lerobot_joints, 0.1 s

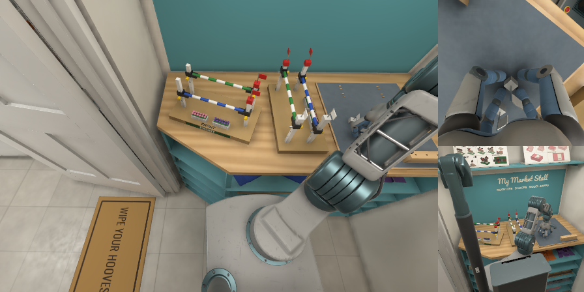R joints 57 -6 26 104 0 49 -122, 399 -439 27, 0 0 -100, 32 95 0, 37, tips 0 -27 157, 31 0 157, 0 29 157, -29 0 158. Torso joints 578. Base. Camera 7 159 673, 50 -3 -87, -5 -100 0
{"j1.pos": 56.5, "j2.pos": -5.9, "j3.pos": 26.5, "j4.pos": 104.2, "j5.pos": -0.3, "j6.pos": 49.3, "j7.pos": -121.9, "grip.pos": 23, "thumb_x.pos": 0.0, "thumb_y.pos": -27.4, "thumb_z.pos": 157.4, "index_x.pos": 31.5, "index_y.pos": 0.0, "index_z.pos": 157.1, "middle_x.pos": 0.0, "middle_y.pos": 28.6, "middle_z.pos": 157.4, "ring_x.pos": -28.8, "ring_y.pos": 0.0, "ring_z.pos": 157.6, "t1.pos": 577.7, "forward.pos": 0.0, "left.pos": 0.0, "turn_left.pos": 0.0}

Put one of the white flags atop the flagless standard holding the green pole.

{"j1.pos": 56.5, "j2.pos": -5.9, "j3.pos": 26.5, "j4.pos": 104.3, "j5.pos": -0.3, "j6.pos": 49.3, "j7.pos": -121.9, "grip.pos": 18, "thumb_x.pos": 0.0, "thumb_y.pos": -22.5, "thumb_z.pos": 157.4, "index_x.pos": 27.5, "index_y.pos": 0.0, "index_z.pos": 157.1, "middle_x.pos": 0.0, "middle_y.pos": 23.6, "middle_z.pos": 157.4, "ring_x.pos": -23.8, "ring_y.pos": 0.0, "ring_z.pos": 157.6, "t1.pos": 577.7, "forward.pos": 0.0, "left.pos": 0.0, "turn_left.pos": 0.0}
